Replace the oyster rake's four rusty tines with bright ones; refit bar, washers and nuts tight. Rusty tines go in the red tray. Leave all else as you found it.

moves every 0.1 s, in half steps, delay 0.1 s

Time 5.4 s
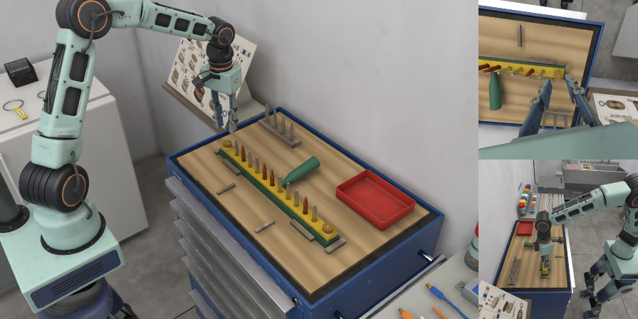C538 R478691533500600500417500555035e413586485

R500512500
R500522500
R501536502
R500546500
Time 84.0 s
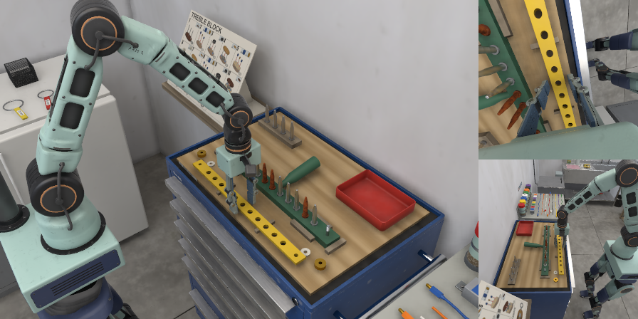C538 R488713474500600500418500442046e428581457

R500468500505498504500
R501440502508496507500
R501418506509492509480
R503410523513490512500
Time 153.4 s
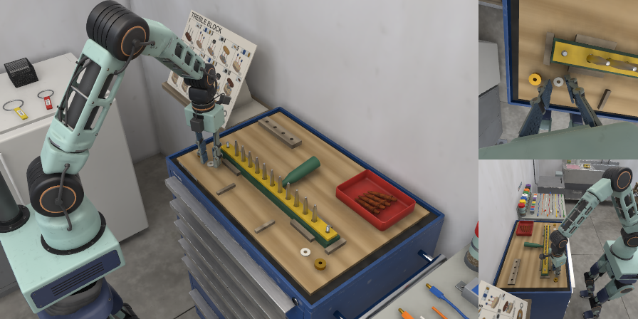C538 R464716523500600499587500451034e435587465

hold
R500500500500500500466
hold
hold
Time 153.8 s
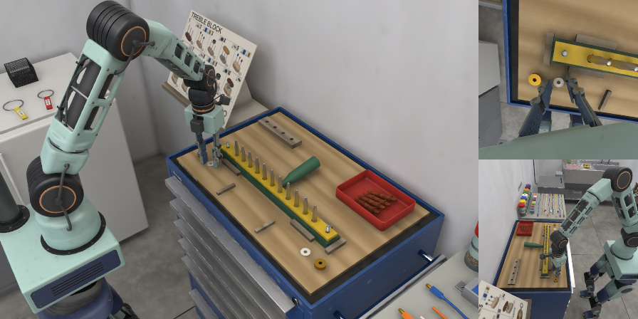C538 R464716523500600500587500451032e435587465

hold
hold
hold
hold
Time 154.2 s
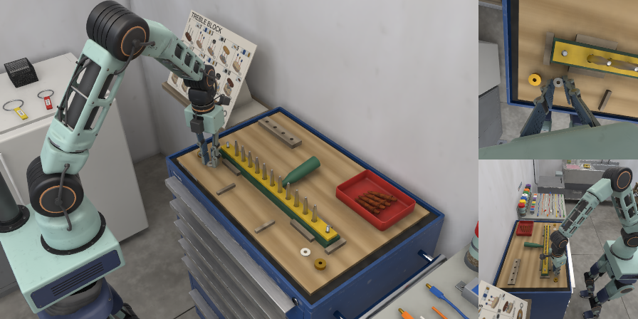C538 R464716523500600500587500451022e435587465

hold
R500486500500504500500
R500468500500512500500
R504442503500522500500
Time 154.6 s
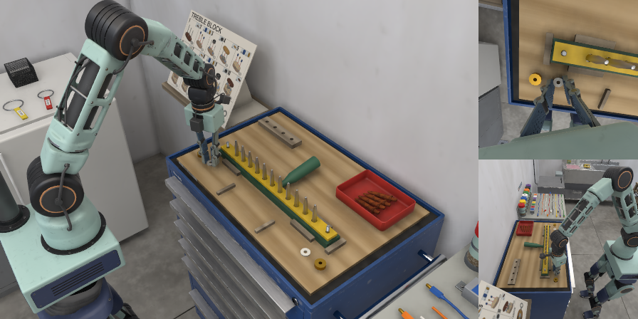C538 R464713523500600500585500447022e433585464

R511424508500530500500e477480481
R529430521501534502500e492494493
R546450533499534503500e511510512
R555482542499532503500
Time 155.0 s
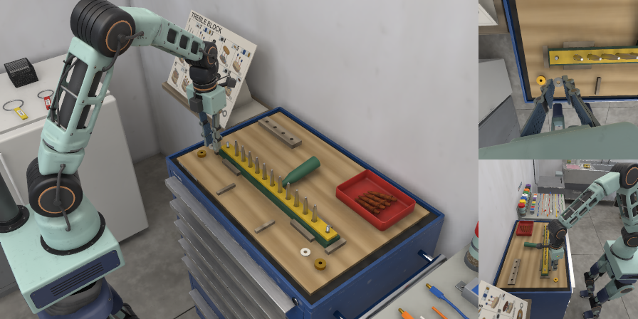C538 R468700526500600501572500431022e430583461

R551504539500526500500
R533516526501518497500
R517518511501512497500
hold
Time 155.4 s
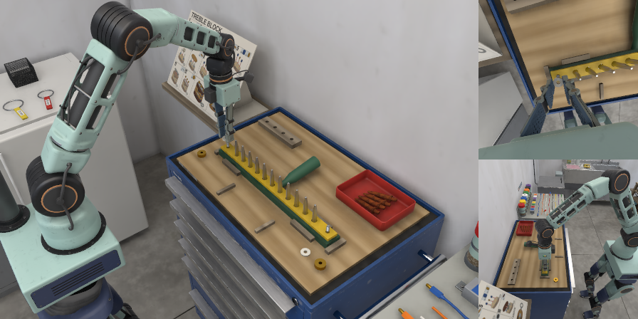C538 R477701533500600500559500420022e436588468

R503504501
hold
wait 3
R500506500
R500514500
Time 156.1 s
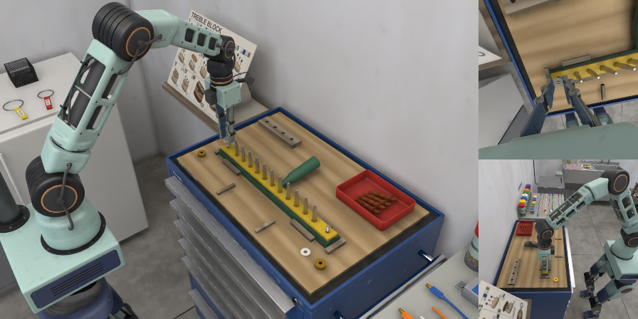C538 R478702533500600500558500419022e437589468

R499522498
R499526498
R500522500
R500518500
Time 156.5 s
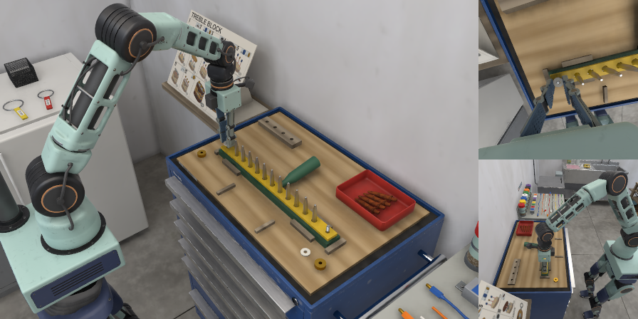C538 R478706533500600500558500419022e438590469

R498510501
hold
hold
R498508501500500500510
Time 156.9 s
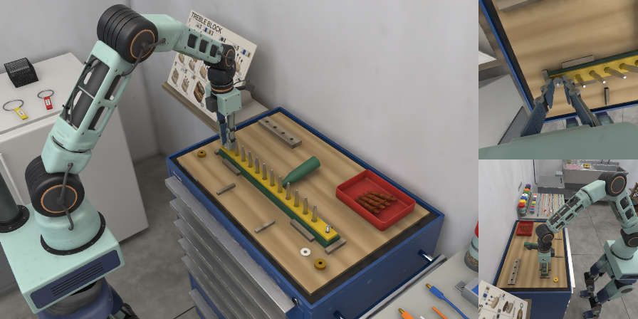C538 R478707533501600500558500419022e438591470

R498508501500500500509
hold
hold
R500492500
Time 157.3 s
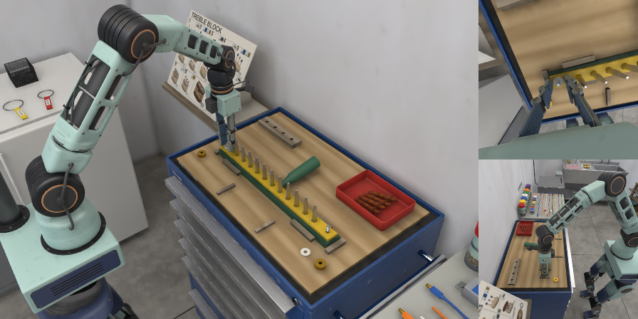C538 R478708533500600500558500419031e438591470

R500478500
R503452496
R504426491
R511422474498500501503
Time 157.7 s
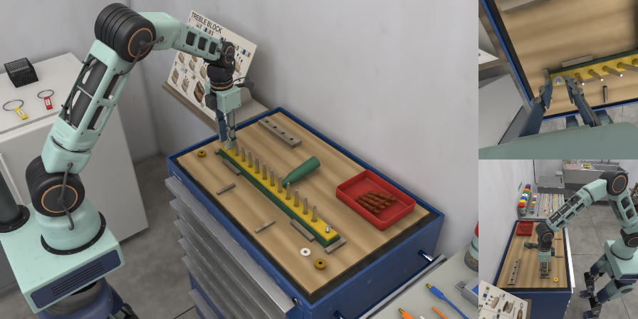C538 R478703533501600500558500419031e436589469

R524438450
R537464423
R548486401
R554498390
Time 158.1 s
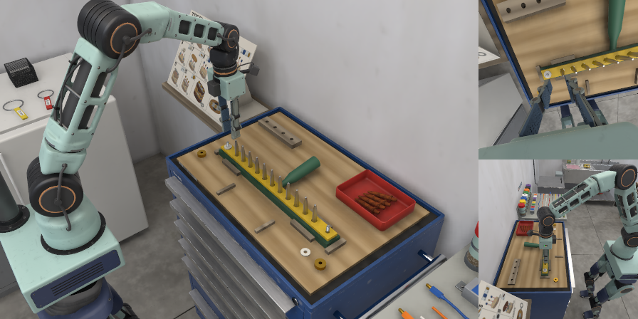C538 R483690523500600500558500419034e432584461

R554502385e502490447
R553500388
R553500388
R555502387
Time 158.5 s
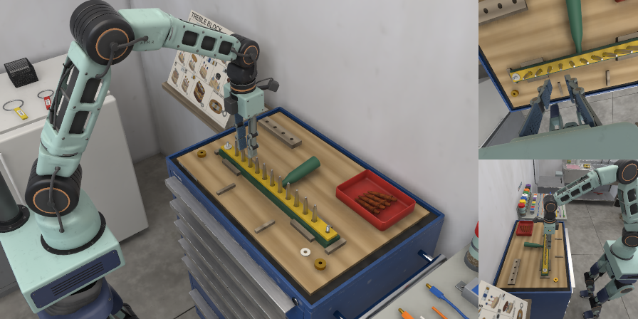C538 R494690499500600500558500419034e432581450

R555502387
R553500388
R554500385
R553500388
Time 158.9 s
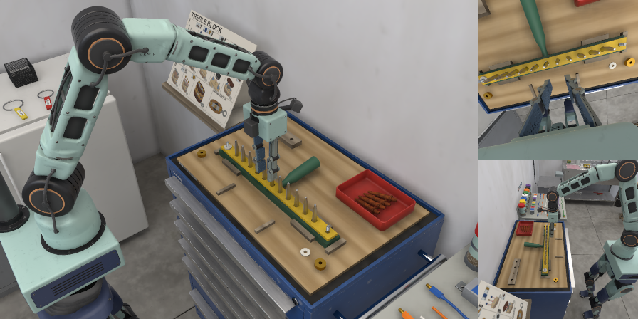C538 R507690472500600500558500419034e435582440

R553500388
R551500393
R548504397e528522459
R542522416
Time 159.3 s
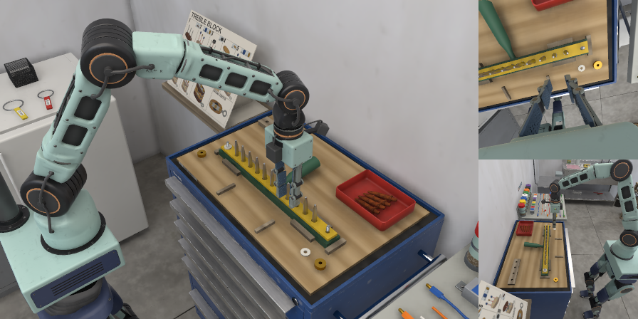C538 R517690451500600500558500419034e439585434

R531552437
R519572459
R511574478
R505560493
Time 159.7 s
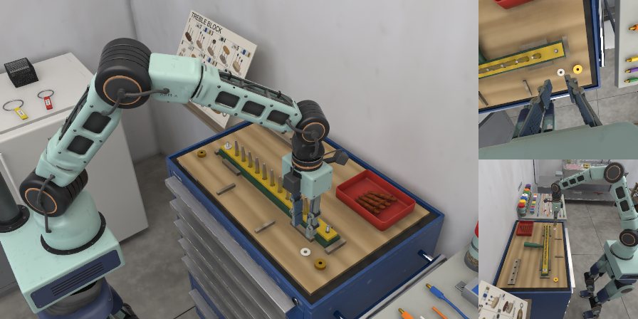C538 R524699436499600500558501419034e446591427

R500542500
R498522501
R500508500
hold
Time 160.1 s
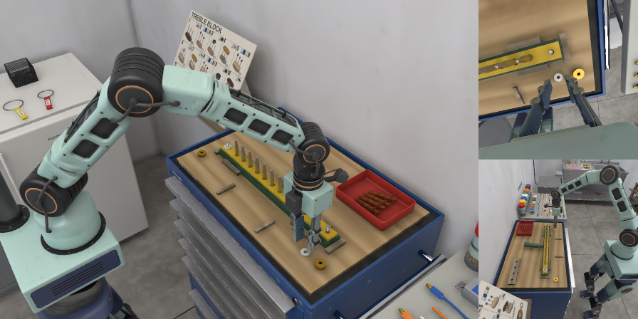C538 R525709435500600500558500419034e450594427

hold
hold
R500506500
R500516500
R500526500
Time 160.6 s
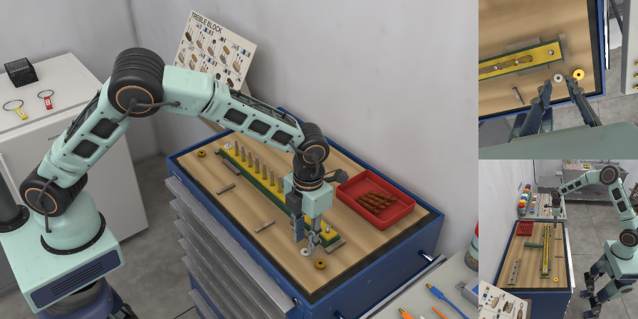C538 R525710435500600500558500419034e450595427

R500532500
R500526500
R500516500
hold
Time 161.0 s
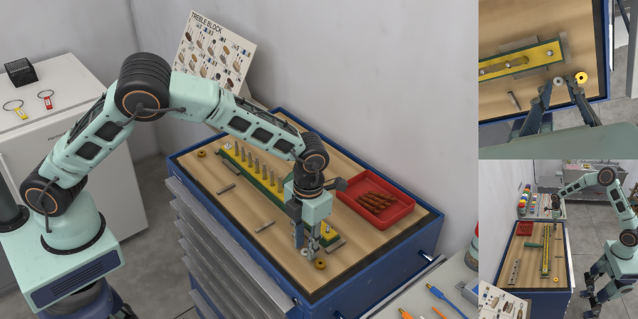C538 R525716435500600500558500419034e453597427

R500502500
R500502500500500500466
hold
hold
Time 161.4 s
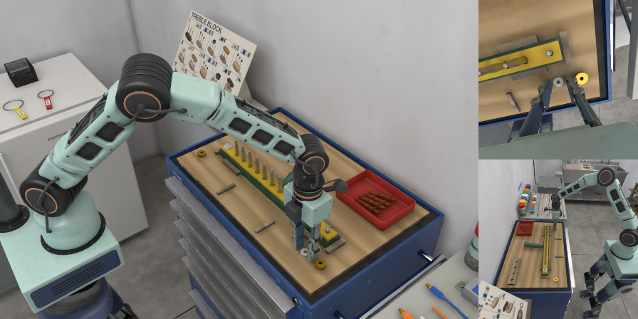C538 R525716435500600500558500419034e453597427

R502500499
hold
hold
hold
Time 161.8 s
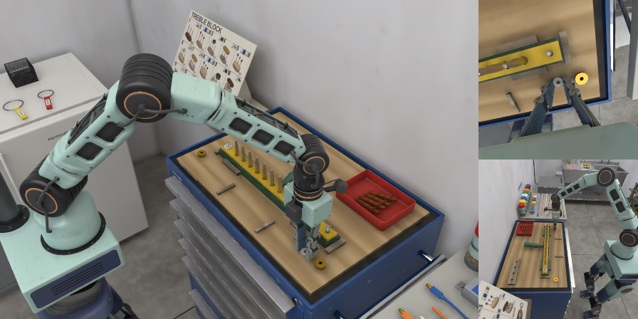C538 R525716435500600500558500419022e453597427

hold
R500486500
R500468500
R504440503
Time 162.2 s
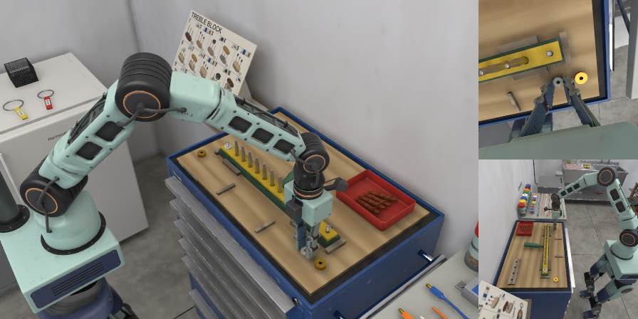C538 R525713435500600500558500419022e451596427

R511422508
R530430519
R547452530
R557482536501502502500
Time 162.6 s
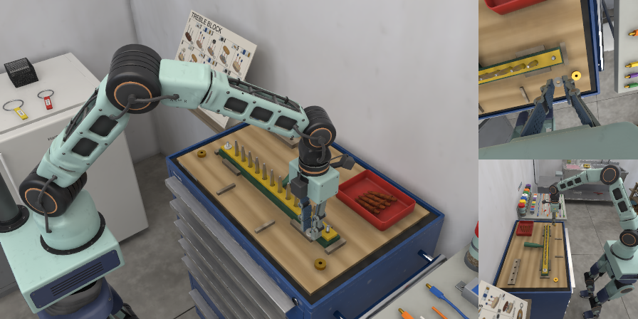C538 R531699439500600500558500419022e451595429

R556504534
R537518524
R517520511
R505512502
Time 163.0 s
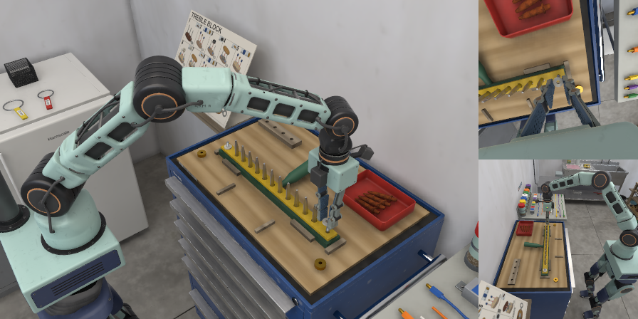C538 R539701444499600500558500418022e457601432

hold
hold
hold
R500508500
R500516500
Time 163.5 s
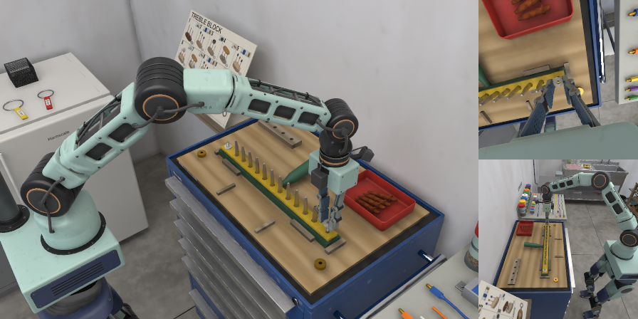C538 R540702444500600500558500418022e458602432

R500522500
R498524501
R498522501
R500518500
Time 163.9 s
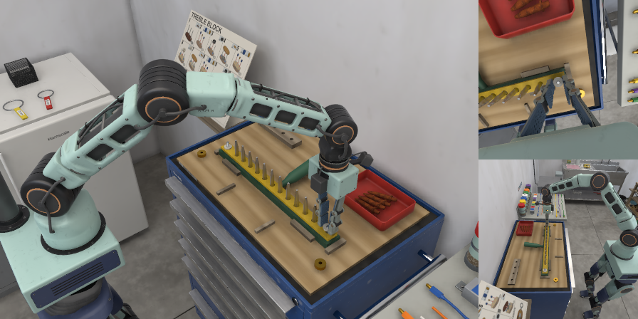C538 R539706444500600500558500418022e459603432

hold
hold
R500508500500500500510
R500508500500500500509
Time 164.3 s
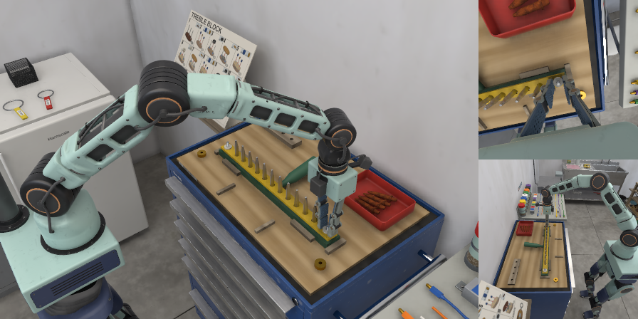C538 R539707444500600500558500418022e459603432

hold
hold
hold
hold
hold
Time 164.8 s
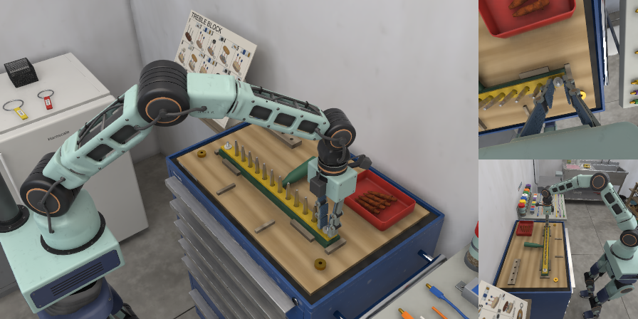C538 R539708444500600500558500418026e459604432

R500500500
R500498500500498500500
R500486500500490500500e497498490
R499472498500478500500
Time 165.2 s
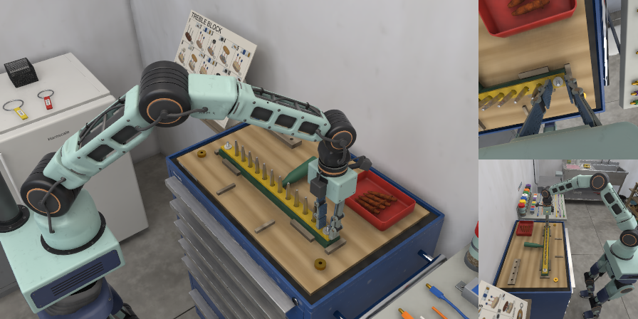C538 R539707444500600500561500420031e459604431

R498462492500464500500
R495458485500452500507
R485466458500434500500
R475480430500418500500
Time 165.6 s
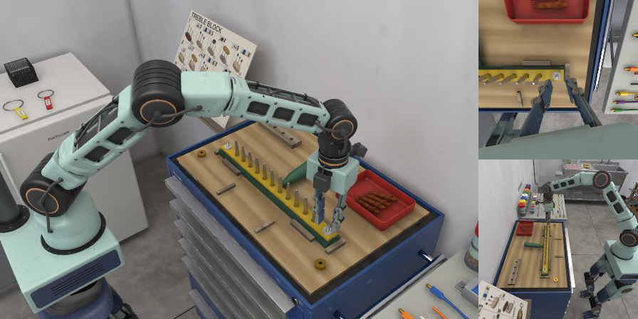C538 R538700442500600500581500441035e457602429

R473504420500412500500
R476524431500414500500
R484540456500426500500
R492546475498440501500
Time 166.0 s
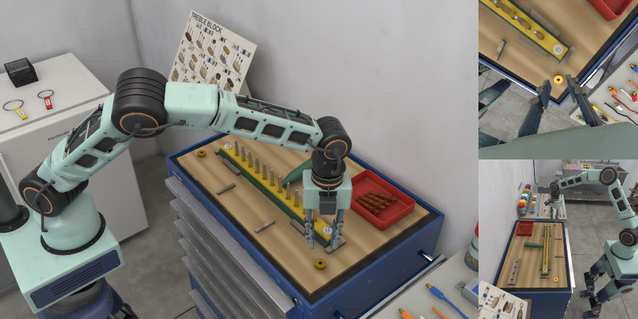C538 R533702426500600500600500500038e452599418

R497538490498458501500
R499526498500476500500
R500512500500490500500
hold
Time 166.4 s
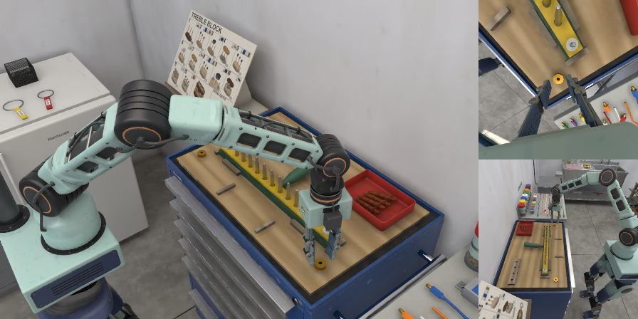C538 R532710424500600500596500527038e454602413

hold
R500500500500500500500
hold
R500508500
R498518501
R498526501
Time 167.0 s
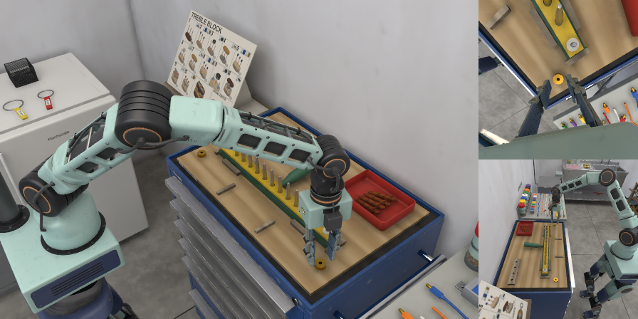C538 R532710424500600500596500528038e454603413

R500530500
R500524500
R501516502
R501508502
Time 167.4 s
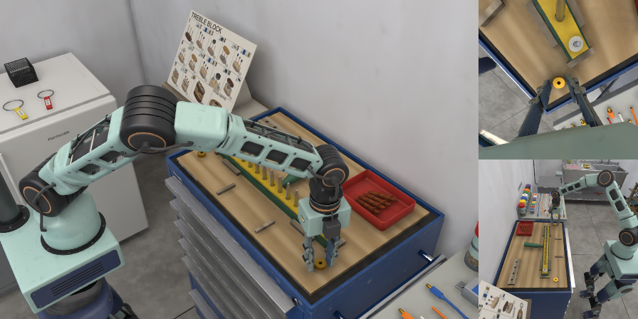C538 R532716424499600500596501528038e455605413

hold
R500502500500500500462
hold
R502502499
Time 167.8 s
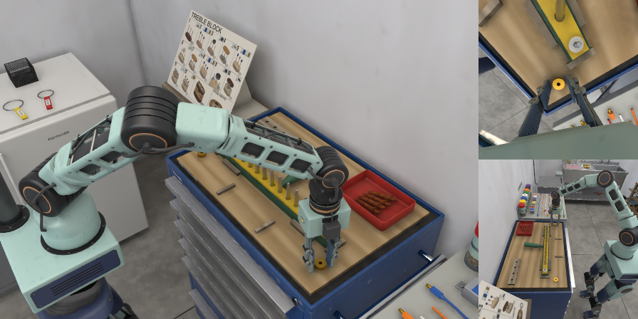C538 R532717425499600500596501528032e456605413

Re498502492
hold
hold
hold
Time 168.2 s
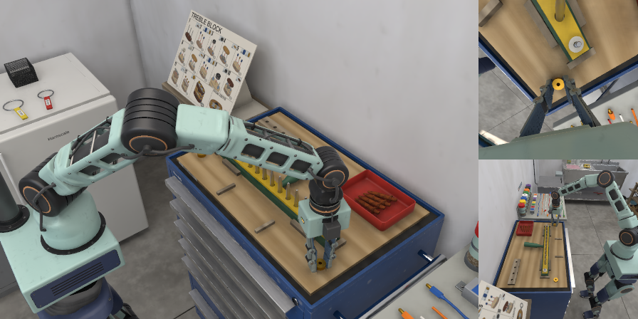C538 R532717425499600500596500528024e456605412

hold
R500488500500490500500
R500474500500478500500
R500450504499458498500
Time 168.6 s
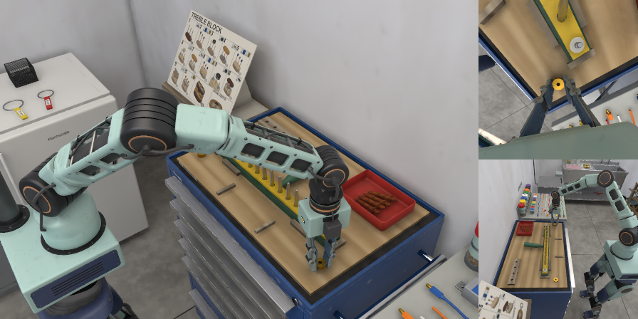C538 R532715425500600500595500533024e455605412

R502432508500440500500
R508430525500426500500
R516442544500418500500
R523464562498416501500
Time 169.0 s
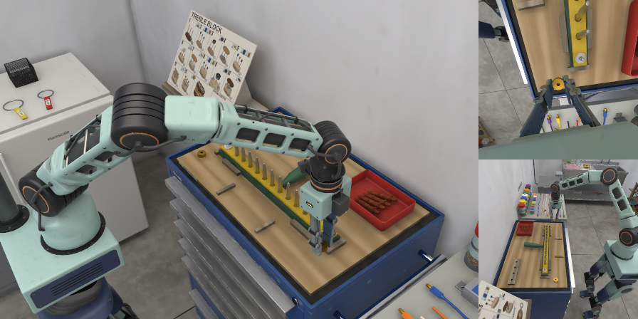C538 R533702428500600500569500572024e452602411

R526490572498424501500
R524508564500436500500
R517512547502450499500
R508514525502466499500
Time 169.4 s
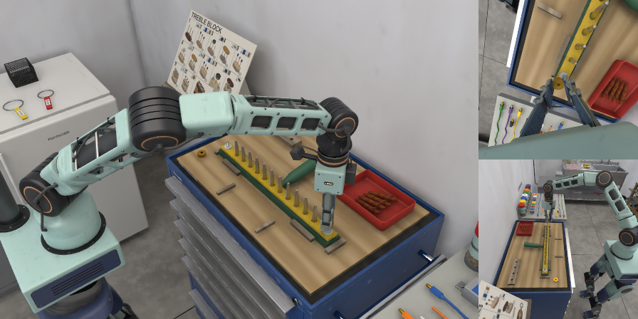C538 R538700442499600499523501597024e457606415

R504514512500480500500
R502510504500490500500
hold
R499500498
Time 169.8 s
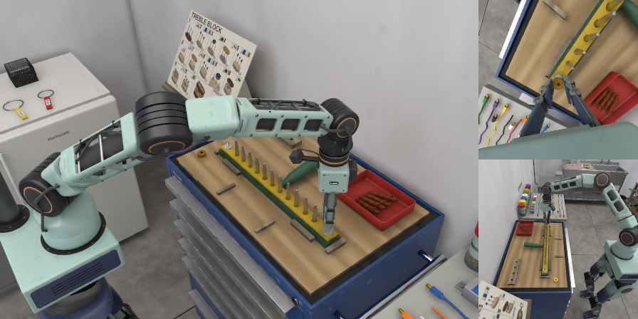C538 R539702445500600500509500600024e460609416

hold
hold
R500508500
R500518500
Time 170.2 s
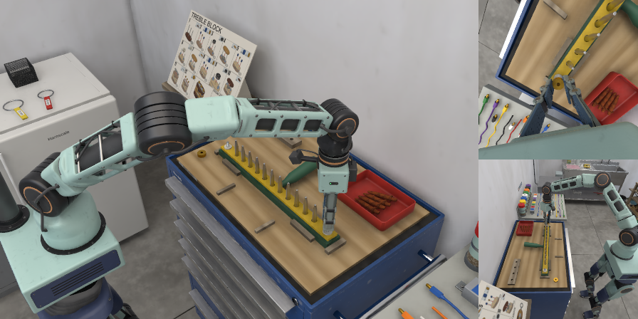C538 R539702445500600500509500600024e460609416

R500524500e504512491
R500520500
R500510500
R500504500
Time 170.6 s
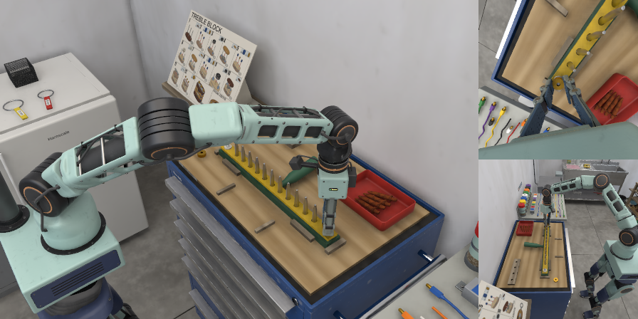C538 R539707445499600500509500600024e461611415

hold
hold
R499502498502550499500
R500502500502598499500
R500502500500618500500
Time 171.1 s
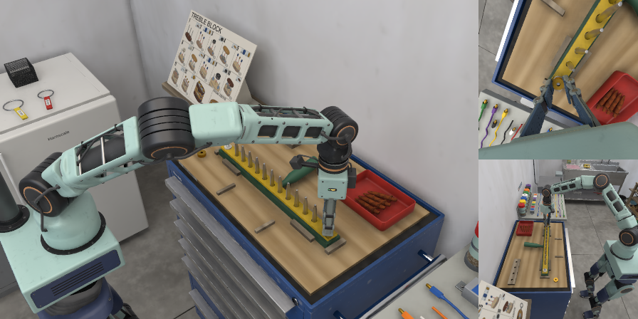C538 R539707445500600500533500594024e460609417

R499500498500620500500
R499500498500620500500
R499500498500620500500
R499500498500618500500
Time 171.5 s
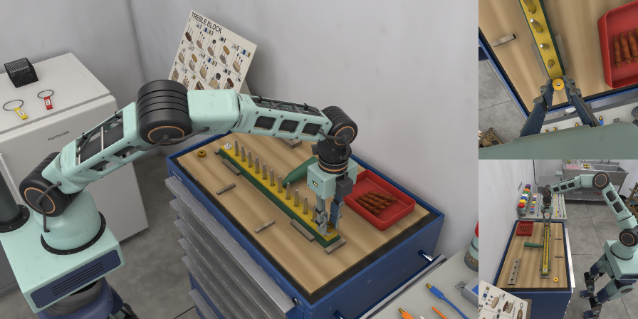C538 R539707445500600500590500543024e460606422

R499500498500620500500
R499500498501620502500e497494521
R499500498503620501500
R499500498502620499500
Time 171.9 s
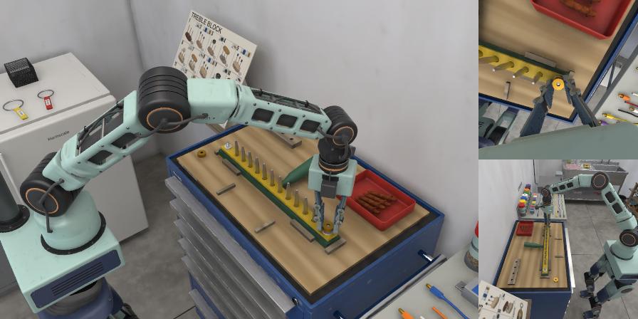C538 R540706445500600500590500457024e459604428

R497500499501620502500
R497500499501620502500
R497500499501618502500
R497500499501618502500
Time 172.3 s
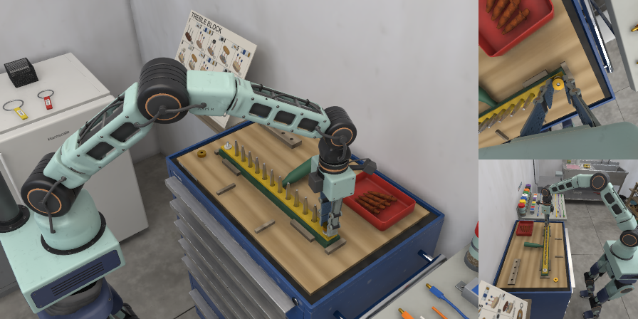C538 R540706444501600500523500403024e459603434

R497500499501620502500
R497500499501622502500
R497500499501620502500
R498500501501618502500e500500522
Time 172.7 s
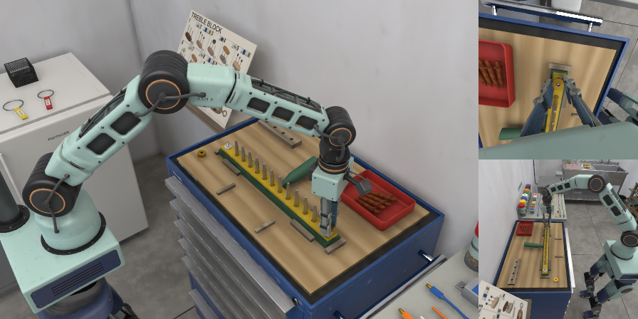C538 R540706444500600500438500421024e458602441

R498500501501620502500
R498500501501620502500
R498500501501618502500
R498500501500620500500
